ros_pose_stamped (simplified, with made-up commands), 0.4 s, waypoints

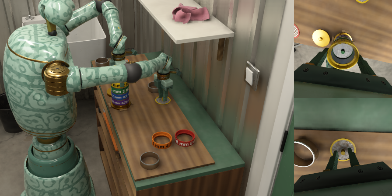R 609 -24 32, 0 -1 -100, 27 -96 1, 31. L 386 3 160, -1 0 -100, 1 -100 0, 88. Base. Camera 76 -1545 1076, 23 80 -55, 96 -28 0
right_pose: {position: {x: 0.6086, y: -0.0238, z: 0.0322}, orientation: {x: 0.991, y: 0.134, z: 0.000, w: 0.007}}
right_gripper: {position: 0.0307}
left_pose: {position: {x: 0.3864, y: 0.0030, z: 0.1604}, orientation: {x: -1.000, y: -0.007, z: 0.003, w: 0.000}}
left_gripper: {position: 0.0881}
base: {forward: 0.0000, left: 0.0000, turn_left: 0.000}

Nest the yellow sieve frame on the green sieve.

right_pose: {position: {x: 0.6088, y: -0.0236, z: 0.0315}, orientation: {x: 0.991, y: 0.135, z: 0.000, w: 0.007}}
right_gripper: {position: 0.0000}
left_pose: {position: {x: 0.3859, y: 0.0033, z: 0.1589}, orientation: {x: -1.000, y: -0.007, z: -0.001, w: -0.001}}
left_gripper: {position: 0.1090}
base: {forward: 0.0000, left: -0.0001, turn_left: 0.000}
